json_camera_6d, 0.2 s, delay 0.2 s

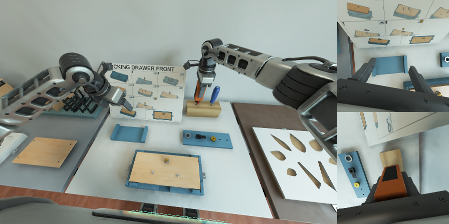R 162 -102 579, 0 65 76, 2 -76 65, 42. L -198 -28 470, 13 37 92, 93 28 -24, 80. Base. Camera 535, 0 -65 -76
{"right": {"position": [0.162, -0.102, 0.579], "rotation": [-1.000, -0.018, 0.011, 0.021, -0.760, 0.649], "gripper": 0.042}, "left": {"position": [-0.198, -0.028, 0.470], "rotation": [0.352, -0.885, 0.306, 0.927, 0.284, -0.245], "gripper": 0.080}, "base": [0.000, 0.000, 0.000]}

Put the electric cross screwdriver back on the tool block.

{"right": {"position": [0.162, -0.102, 0.579], "rotation": [-1.000, -0.018, 0.011, 0.021, -0.760, 0.649], "gripper": 0.062}, "left": {"position": [-0.198, -0.028, 0.470], "rotation": [0.352, -0.885, 0.306, 0.927, 0.284, -0.245], "gripper": 0.080}, "base": [0.000, 0.000, 0.000]}
